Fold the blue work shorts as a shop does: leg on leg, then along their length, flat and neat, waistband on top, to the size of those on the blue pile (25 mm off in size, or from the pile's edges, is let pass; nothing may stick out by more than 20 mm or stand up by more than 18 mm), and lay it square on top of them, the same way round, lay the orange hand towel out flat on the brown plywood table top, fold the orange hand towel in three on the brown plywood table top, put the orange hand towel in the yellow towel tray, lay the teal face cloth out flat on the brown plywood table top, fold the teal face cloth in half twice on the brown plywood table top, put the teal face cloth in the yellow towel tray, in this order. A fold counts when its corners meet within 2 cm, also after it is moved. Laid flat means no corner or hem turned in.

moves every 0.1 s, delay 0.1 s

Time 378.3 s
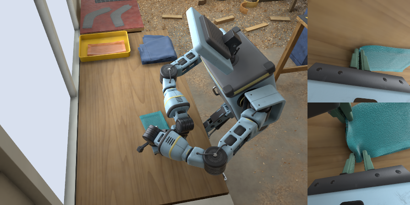C549 R524799433479597510471484594019e518732502 L505798424515597521469485594004e562735373

R499504504504500501493e504510497
R499504503503500501500e503517500
R499504502502500501500e503517500
R499504502503500501500
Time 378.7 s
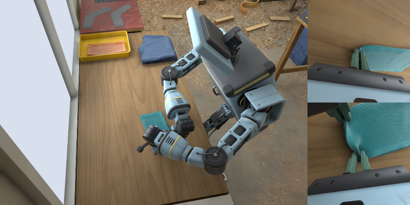C549 R523799434477596514471479593013e520735501 L504798424515597521469485594004e562735374

Re503513500
R499504503502500500496
R498504504
R498504503500500500495
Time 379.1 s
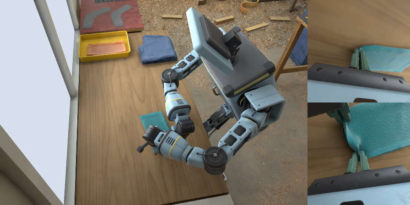C549 R523799435477596517471476593009e521739500 L505798424515597521469485594004e562735373

R499504502500500500495
hold
hold
R499505501
R499505501500500500500
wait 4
R499501503497500499500 L498499502
